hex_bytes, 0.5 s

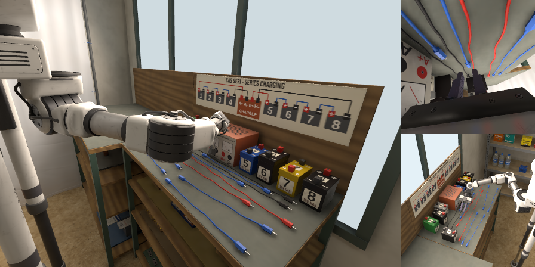R -18 353 817, -44 70 56, -79 0 -62, 21. Base. Camera 410, 1 33 94, 100 -4 0

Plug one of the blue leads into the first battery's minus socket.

7CE7E7A607E57E47B7CFB800800800
